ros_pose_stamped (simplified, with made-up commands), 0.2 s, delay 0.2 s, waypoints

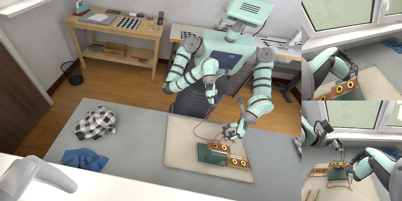R 475 -80 1051, 27 59 -76, 91 -42 0, 0, tips 14 33 91, 16 44 92, 6 38 53. L 615 -53 1010, 2 -64 -77, -100 -3 0, 0, tips 15 -32 91, 16 -43 92, 5 -38 53. Base. Camera 959 -380 1558, -65 -4 -76, -16 98 9
right_pose: {position: {x: 0.4748, y: -0.0804, z: 1.0507}, orientation: {x: -0.790, y: -0.506, z: -0.291, w: 0.186}}
right_gripper: {position: 0.0000}
right_thumb: {thumb_x: 0.0145, thumb_y: 0.0328, thumb_z: 0.0910}
right_index: {index_x: 0.0159, index_y: 0.0436, index_z: 0.0916}
right_middle: {middle_x: 0.0057, middle_y: 0.0382, middle_z: 0.0526}
left_pose: {position: {x: 0.6149, y: -0.0533, z: 1.0102}, orientation: {x: 0.676, y: -0.655, z: 0.242, w: 0.236}}
left_gripper: {position: 0.0000}
left_thumb: {thumb_x: 0.0145, thumb_y: -0.0319, thumb_z: 0.0908}
left_index: {index_x: 0.0160, index_y: -0.0430, index_z: 0.0916}
left_middle: {middle_x: 0.0054, middle_y: -0.0376, middle_z: 0.0530}
base: {forward: 0.0000, left: 0.0000, turn_left: 0.000}

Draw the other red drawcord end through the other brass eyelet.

right_pose: {position: {x: 0.4747, y: -0.0808, z: 1.0509}, orientation: {x: -0.790, y: -0.506, z: -0.291, w: 0.186}}
right_gripper: {position: 0.0009}
right_thumb: {thumb_x: 0.0166, thumb_y: 0.0426, thumb_z: 0.0856}
right_index: {index_x: 0.0181, index_y: 0.0351, index_z: 0.0863}
right_middle: {middle_x: 0.0057, middle_y: 0.0375, middle_z: 0.0533}
left_pose: {position: {x: 0.6165, y: -0.0544, z: 1.0107}, orientation: {x: 0.676, y: -0.654, z: 0.243, w: 0.236}}
left_gripper: {position: 0.0010}
left_thumb: {thumb_x: 0.0163, thumb_y: -0.0418, thumb_z: 0.0854}
left_index: {index_x: 0.0180, index_y: -0.0345, index_z: 0.0864}
left_middle: {middle_x: 0.0054, middle_y: -0.0376, middle_z: 0.0529}
base: {forward: 0.0000, left: 0.0001, turn_left: 0.000}
